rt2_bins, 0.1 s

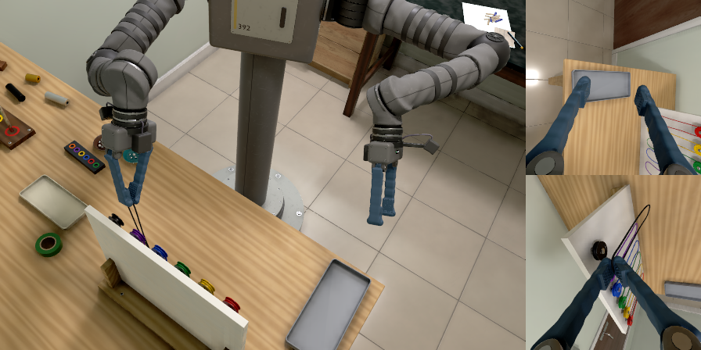R 721 -159 308, 50 3 -87, -77 47 -42, 0. L 607 371 270, 65 17 -74, 72 -46 52, 70. Camera 1189 148 1093, -60 -5 -80, -18 98 8

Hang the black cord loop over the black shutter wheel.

0 132 126 128 129 130 129 255 128 128 128 128 128 128 112
